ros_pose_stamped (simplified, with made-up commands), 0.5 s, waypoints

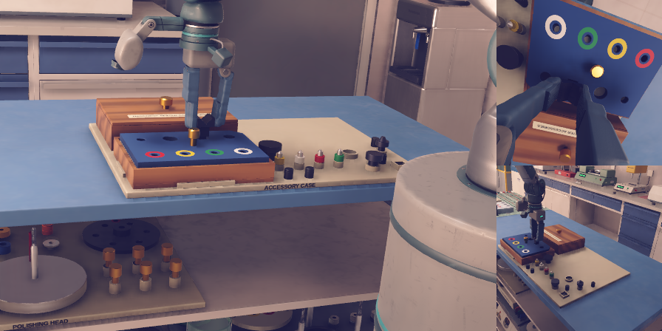R 375 477 85, -1 0 -100, -39 92 1, 31. Base. Camera -906 343 455, 94 2 -33, 5 -100 8
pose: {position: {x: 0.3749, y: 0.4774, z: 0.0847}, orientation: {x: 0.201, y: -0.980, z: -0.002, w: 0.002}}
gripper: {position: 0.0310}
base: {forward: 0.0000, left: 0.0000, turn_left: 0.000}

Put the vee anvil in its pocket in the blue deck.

pose: {position: {x: 0.3749, y: 0.4763, z: 0.0732}, orientation: {x: 0.201, y: -0.980, z: -0.002, w: 0.001}}
gripper: {position: 0.0207}
